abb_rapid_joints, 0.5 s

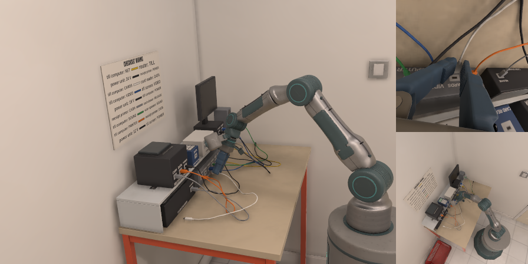R joints 15 35 89 34 48 -39, 687 -69 873, 31 34 -89, -11 94 33, 13. Torso joints 31. Base. Camera -30 1352 1594, 46 -83 -31, -88 -46 -8
MoveAbsJ [14.9,34.5,89.0,33.7,48.1,-39.0], vmax, fine, tool0;
g_MoveTo 12.9;
Set_torso [31.5];
Set_base [0.0,0.0,0.0];

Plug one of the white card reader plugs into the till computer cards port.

MoveAbsJ [13.8,37.2,84.5,32.8,49.4,-37.3], vmax, fine, tool0;
g_MoveTo 0.2;
Set_base [0.1,0.0,0.0];
